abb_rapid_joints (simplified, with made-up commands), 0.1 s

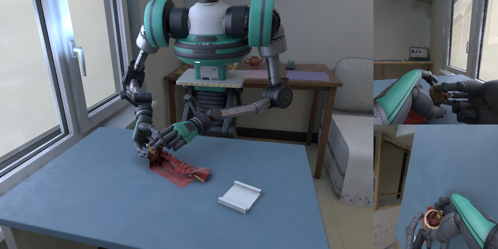R joints -8 35 -23 122 18 -39 140, 446 -91 69, 54 83 -14, 46 -43 -77, 45, tips 15 15 125, 24 75 125, 6 75 126, -10 43 56, -22 42 51. L joints 1 16 -40 107 -30 -16 81, 446 -76 70, 39 -72 -58, -87 -7 -49, 63, tips 15 -8 124, 24 -87 126, 6 -86 125, -10 -41 66, -21 -39 59. Torso joints 263. Base. Camera 1180 264 478, -88 -29 -39, -30 95 -3
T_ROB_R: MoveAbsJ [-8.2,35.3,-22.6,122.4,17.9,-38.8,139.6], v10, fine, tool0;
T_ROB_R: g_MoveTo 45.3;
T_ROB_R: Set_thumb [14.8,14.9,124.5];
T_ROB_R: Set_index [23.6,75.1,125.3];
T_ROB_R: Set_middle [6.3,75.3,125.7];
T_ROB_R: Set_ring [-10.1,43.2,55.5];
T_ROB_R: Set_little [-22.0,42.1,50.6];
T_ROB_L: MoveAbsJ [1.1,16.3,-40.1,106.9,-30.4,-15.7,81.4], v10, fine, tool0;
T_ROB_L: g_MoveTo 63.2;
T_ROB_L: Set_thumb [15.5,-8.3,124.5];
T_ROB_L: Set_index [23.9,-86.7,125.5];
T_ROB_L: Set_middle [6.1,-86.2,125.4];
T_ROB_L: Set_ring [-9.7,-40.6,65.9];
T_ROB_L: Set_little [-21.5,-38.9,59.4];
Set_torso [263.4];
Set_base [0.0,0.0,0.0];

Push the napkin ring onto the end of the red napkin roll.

T_ROB_R: g_MoveTo 30.4;
T_ROB_R: Set_thumb [16.5,34.8,121.4];
T_ROB_R: Set_index [22.7,66.0,124.2];
T_ROB_R: Set_middle [6.1,65.4,123.4];
T_ROB_R: Set_ring [-10.2,43.5,55.3];
T_ROB_R: Set_little [-21.3,41.3,51.2];
T_ROB_L: MoveAbsJ [1.2,16.3,-40.2,106.9,-30.4,-15.7,81.4], v10, fine, tool0;
T_ROB_L: g_MoveTo 54.7;
T_ROB_L: Set_thumb [15.4,-12.5,124.5];
T_ROB_L: Set_index [23.9,-84.2,125.5];
T_ROB_L: Set_middle [6.1,-83.9,125.4];
T_ROB_L: Set_ring [-9.7,-40.6,65.0];
T_ROB_L: Set_little [-21.1,-38.9,58.6];
Set_base [0.1,-0.1,0.0];
